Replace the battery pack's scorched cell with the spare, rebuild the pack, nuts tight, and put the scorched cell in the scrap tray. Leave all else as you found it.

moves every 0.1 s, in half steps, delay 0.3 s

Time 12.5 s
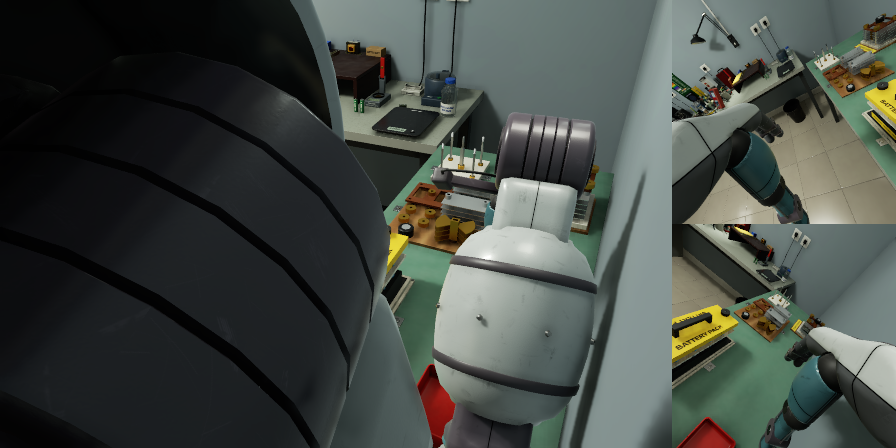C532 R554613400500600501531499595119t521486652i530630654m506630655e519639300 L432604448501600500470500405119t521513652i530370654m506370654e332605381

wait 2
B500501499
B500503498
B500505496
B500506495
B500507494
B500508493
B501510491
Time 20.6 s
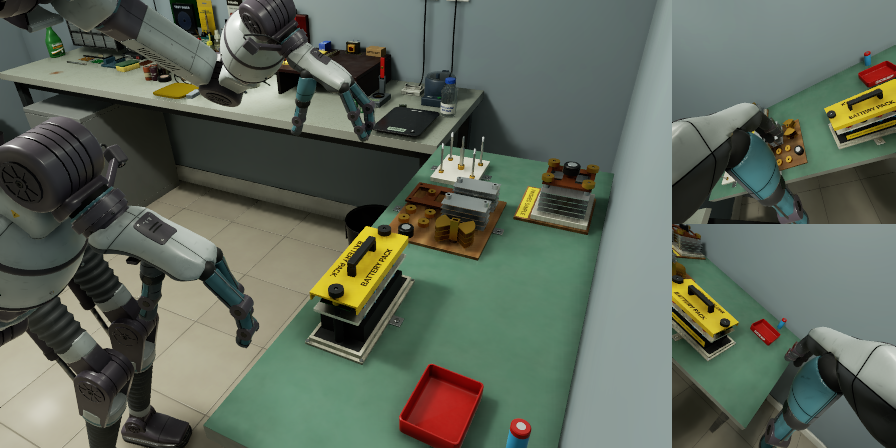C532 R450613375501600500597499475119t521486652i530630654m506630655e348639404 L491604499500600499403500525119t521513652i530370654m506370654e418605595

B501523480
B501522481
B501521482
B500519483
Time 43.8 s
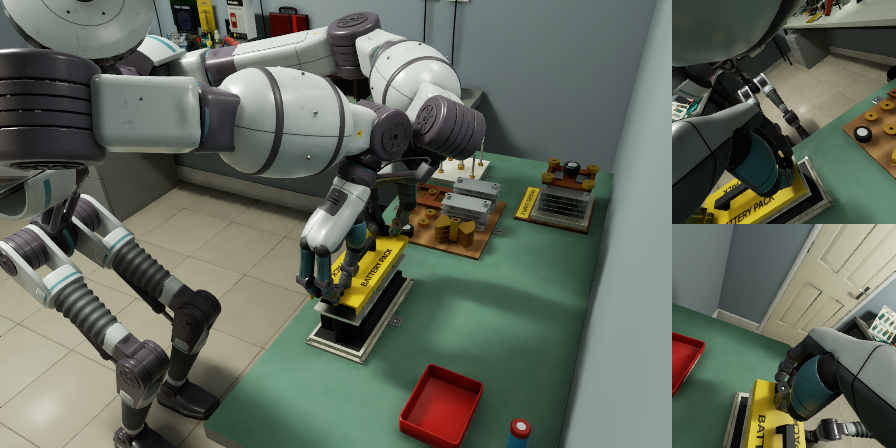C532 R494633414501600500428500430014t522541652i534575654m509576654e421546381 L516635456501600500587500450016t521459652i534423655m509423654e506573542

R500498500500446500500e479486487 L501500502500446500500e504500544
R500498500499428498500 L501500502498428501500t502483495i498509497m499508497
R498498501499412498500e454480470 L501498502498412501500t503481494i498510497m499509497e499496581
R500498500500402500500 L501500502498402501500t503479493i497512496m499510496
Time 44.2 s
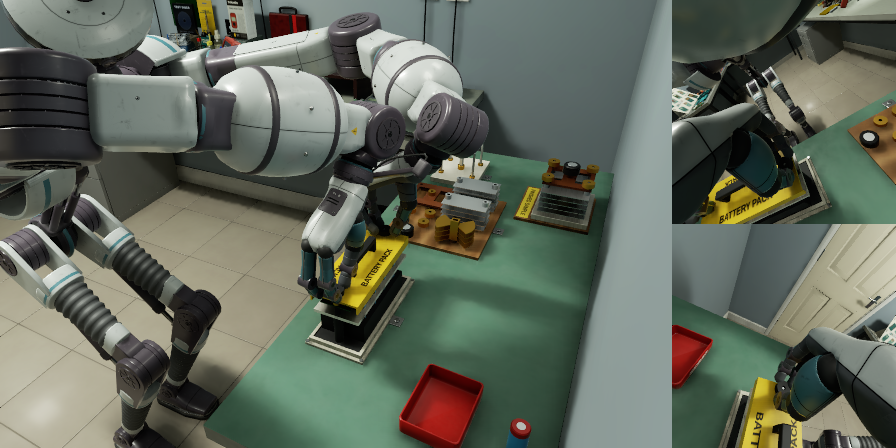C532 R494633414500600500438500421013t522541652i534575654m508575654e420546381 L516635456501600501593499463016t521460653i534424654m509423654e506574545

R500498500502398499500e431518434 L501500502498398501500e491488607
R500500500502398499500e422560410 L498500501497396499500
R499500498502398499500e415582404 L500500500497394499500i498512496
R499498498501398497500e407584410 L500500500496394500500
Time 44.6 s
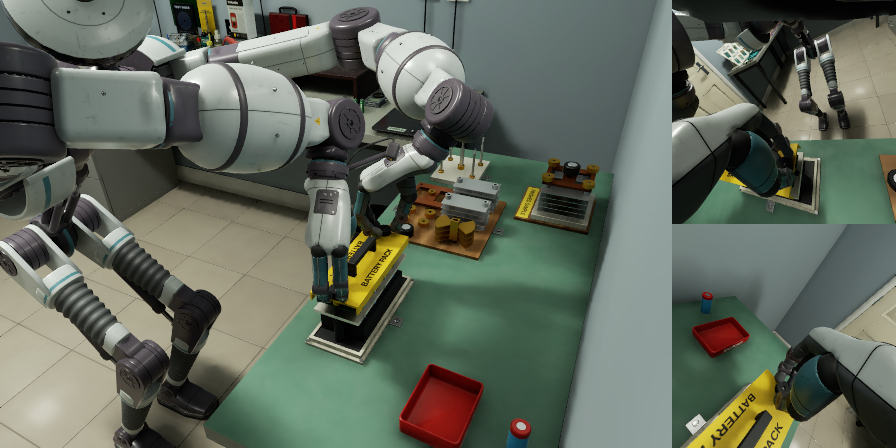C532 R494633414500600499492499400013t522541652i534575654m508575654e411542375 L516635456501600501598499520016t521460653i534424654m509423654e506573559

R499498498501402497500 L500500500496402500500
R499498498502410499500 L498500501496412500500e467446568
R501498497502418499500 L498500501496418500500
R501498497502428499500e435526468 L500498500497426499500e465422524
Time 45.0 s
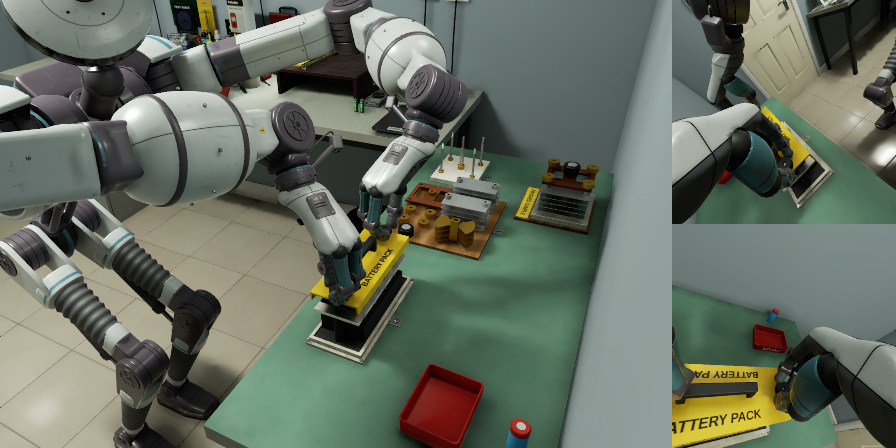C532 R494633414500600499560500420013t521541652i534575654m508575654e395556358 L516635456501600502559498580015t522460653i534424654m508424653e502567580

R501498497502436499500 L499500498498436501500e466416507
R501498497502440499500t501521493m500491496 L499500498497440499500
R501498497504444500500 L500500500499442498500e464410479
R501500497504446500500 L499500498499444498500e476438480
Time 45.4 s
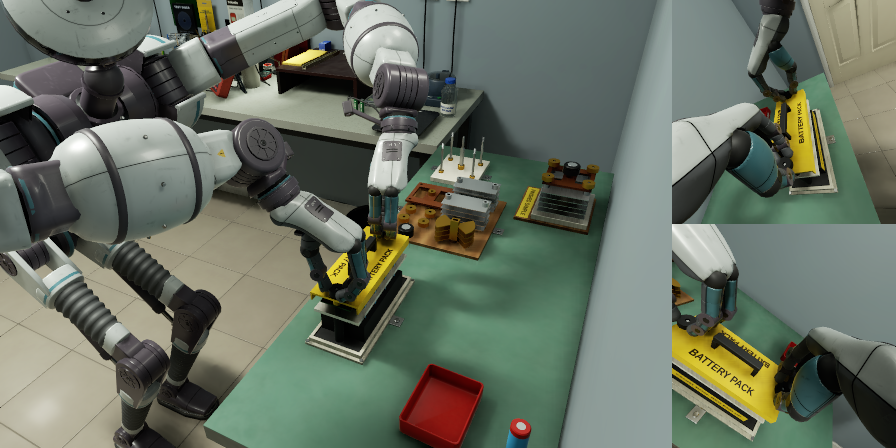C532 R493633414500600499594499467013t522540652i534574654m508574654e380564349 L516635456500600500505500600015t522460653i534424654m508425653e496555589

R502498499503446501500 L501500497500446500500e491476489
R502498499501448502500 L502500499500446500500e505506496
R502500499503444501500 L502500499500444500500e517532499
R502500499503438501500 L502500499499438498500e527550492
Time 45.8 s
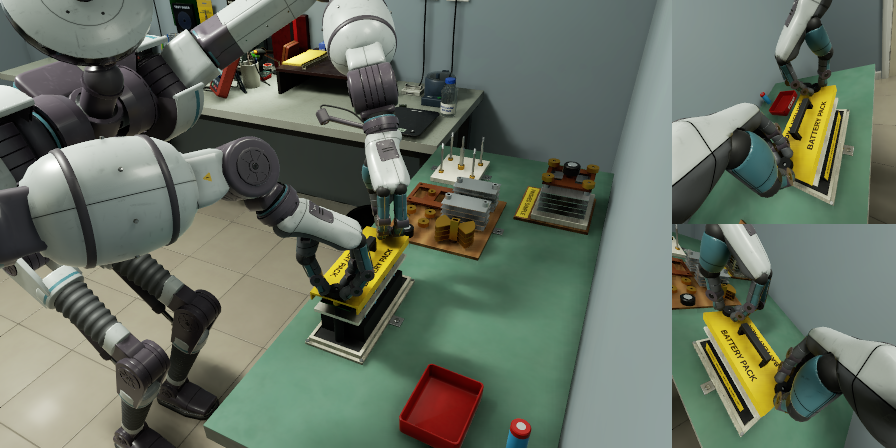C532 R493633413501600499600499507013t522541652i534575654m508575654e373567345 L515635456500600500465500594015t522460653i534424654m508425653e489539587

R502500499503434501500 L502500499499432498500e534562483
R504500498501430502500 L501498497502428499500e539566469
R502500499501424502500 L502498499502424499500e540568453
R502500499502420504500 L502500499502420499500e533544437
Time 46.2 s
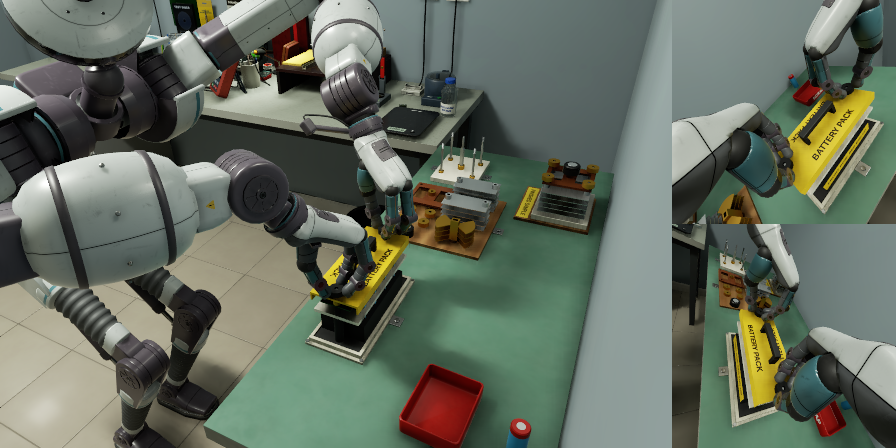C532 R493633413501600499589499546013t522541652i534575654m508575654e371572344 L515635456499600499432500574015t522460653i534424654m508425653e492543586

R502500499502412504500 L500500500500410500500
R503500501502404504500e587532529 L499500498502402499500t500479493m500507497e513484391
R503500501502398504500 L501500497503396501500e506478381
R503500501500396504500 L501498497504396500500e498470383
